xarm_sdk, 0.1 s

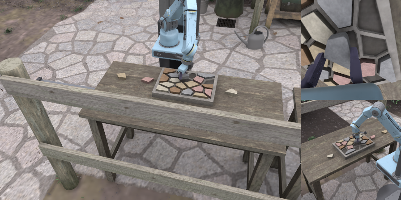R 482 217 91, -3 -13 -99, -97 24 0, 51. Base. Camera 1856 490 1184, -68 -26 -69, -31 95 -6
arm.set_servo_cartesian([481.8, 217.3, 90.9, -180.0, -7.6, -104.1])
arm.set_gripper_position(597)
base.move(0.0, 0.0, 0.0)

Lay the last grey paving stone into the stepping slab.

arm.set_servo_cartesian([476.2, 229.9, 89.4, -180.0, -7.5, -104.7])
arm.set_gripper_position(487)
base.move(0.0, 0.2, 0.0)
